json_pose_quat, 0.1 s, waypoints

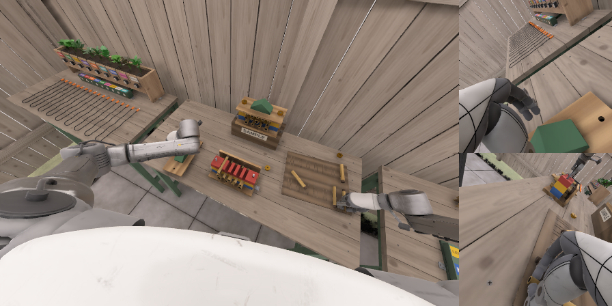R 411 -492 10, 0 0 -100, 18 98 0, 0, tips 18 40 122, 19 63 123, 7 47 75, -11 44 67. L 558 370 94, 1 4 -100, -19 -98 -4, 63, tips 12 -11 134, 25 -91 135, 7 -90 136, -11 -43 71. Base. Camera 125 12 769, 55 11 -83, 19 -98 0
{"right": {"position": [0.411, -0.492, 0.010], "rotation": [0.001, -0.090, -0.996, 0.000], "gripper": 0.000, "thumb": [0.018, 0.040, 0.122], "index": [0.019, 0.063, 0.123], "middle": [0.007, 0.047, 0.075], "ring": [-0.011, 0.044, 0.067]}, "left": {"position": [0.558, 0.370, 0.094], "rotation": [0.021, -0.995, 0.097, -0.001], "gripper": 0.063, "thumb": [0.012, -0.011, 0.134], "index": [0.025, -0.091, 0.135], "middle": [0.007, -0.090, 0.136], "ring": [-0.011, -0.043, 0.071]}, "base": [0.000, 0.000, 0.000]}

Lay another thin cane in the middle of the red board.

{"right": {"position": [0.411, -0.491, 0.010], "rotation": [0.000, -0.095, -0.996, 0.000], "thumb": [0.018, 0.049, 0.119], "index": [0.020, 0.054, 0.120], "middle": [0.007, 0.047, 0.073]}, "left": {"rotation": [0.021, -0.995, 0.101, -0.001], "index": [0.025, -0.092, 0.135], "middle": [0.007, -0.091, 0.135]}, "base": [0.000, 0.000, 0.001]}
